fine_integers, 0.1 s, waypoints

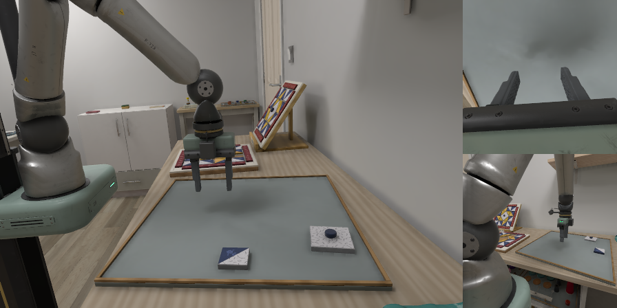R 470 -127 81, -1 0 -100, 99 -12 -1, 62. Base. Camera 502 -781 337, 2 96 -27, 100 -4 -7
47043,-12673,8106,-23477,-20780,19,6194,0,0,0

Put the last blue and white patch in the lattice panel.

48159,-20367,8113,-23269,-21095,21,6194,-5,13,0
